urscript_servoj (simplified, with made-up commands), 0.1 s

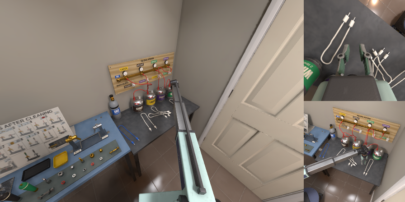R joints 8 89 249 250 -17 -98 103, 958 -192 127, -18 -26 -95, -92 39 7, 28. Torso joints 603. Head -4 38. Camera 41 165 865, 78 -5 -62, -6 -100 0
servoj([0.1385, 1.5596, 0.249, 0.250, -0.2935, -1.7042, 1.8051])
rq_move(180)
set_torso([0.603])
set_head([-0.0634, 0.6672])

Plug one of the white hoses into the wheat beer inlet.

servoj([0.1567, 1.5263, 0.275, 0.276, -0.4173, -1.7832, 2.1105])
set_head([-0.0664, 0.6680])
